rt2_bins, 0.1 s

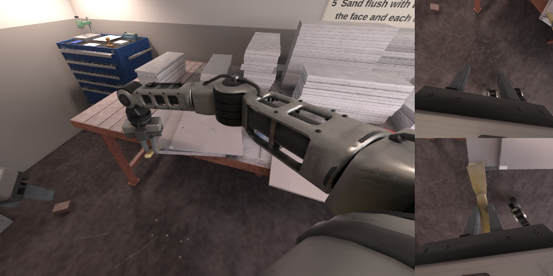R 555 -33 904, -4 1 -100, -37 -93 0, 19. L 426 228 1000, 33 -9 -94, -26 -97 0, 55. Base. Head -27 43. Camera 113 -37 1323, 65 -33 -68, -46 -89 0

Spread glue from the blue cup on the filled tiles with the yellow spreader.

0 125 124 128 128 128 128 255 128 128 128 128 128 128 127 128 128 128 128 128
